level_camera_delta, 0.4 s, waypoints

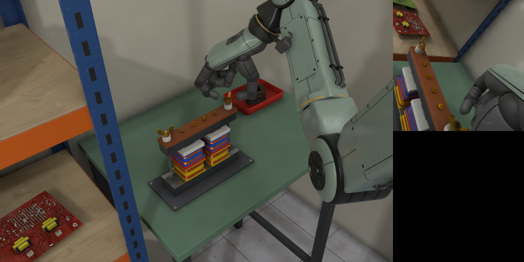R 43 470 720, 0 100 1, -98 0 21, 20, tips 22 28 128, 23 83 130, 8 52 85, -13 50 74. Base. Camera 1440, -3 61 79, 100 6 0

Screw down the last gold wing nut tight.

R501485498500500500522t498484519i497516516m499501505r500499504 B500500500
